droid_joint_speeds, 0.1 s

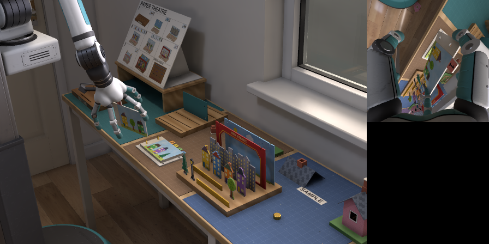R joints 83 32 126 47 30 -97, 201 -392 194, 37 5 -93, 82 -49 30, 150, tips 0 -83 146, 80 -26 146, 48 67 147, -50 68 146, -78 -26 147. Torso joints 847. Base. Camera -622 -1700 929, 57 69 -45, 75 -65 -5

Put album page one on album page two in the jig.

[0.16, 0.44, 0.06, 1.55, -0.34, -0.88, 0.15, 0.000, 0.000, 0.000, 0.000, 0.000, 0.000, 0.000, 0.000, 0.000, 0.000, 0.000, 0.000, 0.000, 0.000, 0.000, 0.000, 0.000, 0.000, 0.00]
